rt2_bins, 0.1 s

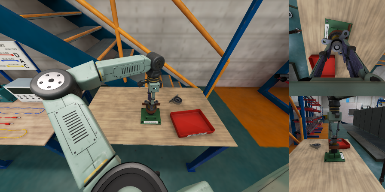R 623 -217 175, 0 0 -100, 98 -20 0, 30. Base. Camera 235 -28 601, 69 -25 -68, -34 -94 0

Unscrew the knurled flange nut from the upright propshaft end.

0 128 128 128 128 128 133 209 128 128 128
